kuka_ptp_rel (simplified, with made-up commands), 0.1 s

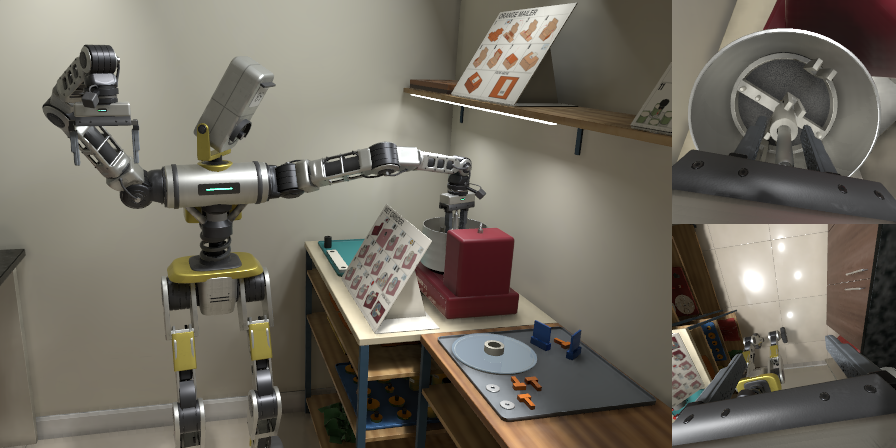R joints -22 147 46 70 -42 112 -156, 402 -280 517, 0 0 -100, 0 -100 0, 110. L joints 120 51 93 56 60 79 -91, 152 747 205, 1 1 -100, 23 -97 -1, 48. Torso joints 418. Base. Camera 1800 -225 749, -91 31 -27, 32 95 2

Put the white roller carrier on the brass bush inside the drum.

R: PTP_REL {A1 0.09, A2 -0.18, A3 -0.03, A4 0.10, A5 -0.05, A6 0.01, A7 -0.05}
L: PTP_REL {A1 1.40, A2 -0.58, A3 -1.88, A4 -0.05, A5 -0.24, A6 1.29, A7 -0.01}
